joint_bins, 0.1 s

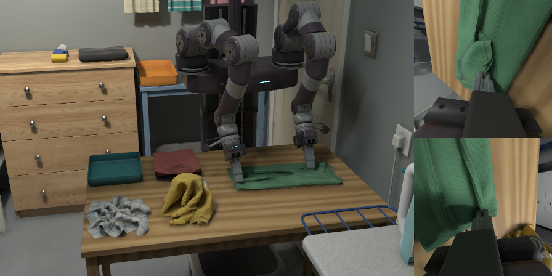R joints -22 71 17 120 6 -60 -73, 386 -83 22, 54 11 -83, 84 -3 54, 4. L joints 2 51 56 105 -1 -67 -91, 342 195 28, 57 0 -82, -82 0 -57, 4. Torso joints 818. Base. Camera 1830 -456 792, -91 16 -38, 18 98 -1

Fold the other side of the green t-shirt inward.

128 128 128 128 128 128 128 0 128 128 128 128 128 128 128 16 128 128 128 128
